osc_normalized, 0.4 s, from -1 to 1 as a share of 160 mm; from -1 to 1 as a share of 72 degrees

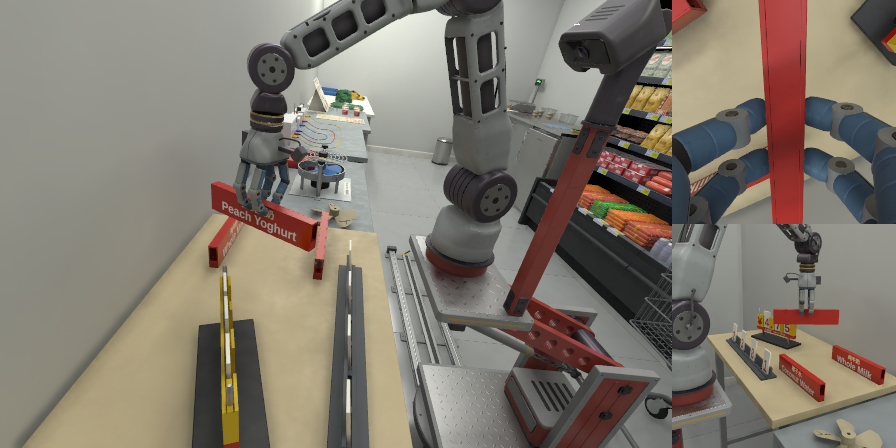R 769 143 207, 3 1 -100, 48 88 3, 16, tips 18 -15 146, 18 17 146, -18 17 146, -18 -15 146. Camera 644 769 499, -4 -89 -45, -99 -2 12

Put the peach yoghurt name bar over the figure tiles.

[-0.058, 0.378, 0.115, -0.010, -0.003, 0.537, 0.98, 0.000, 0.000, 0.000, 0.000, 0.000, 0.000, 0.000, 0.000, 0.000, 0.000, 0.000, 0.000]
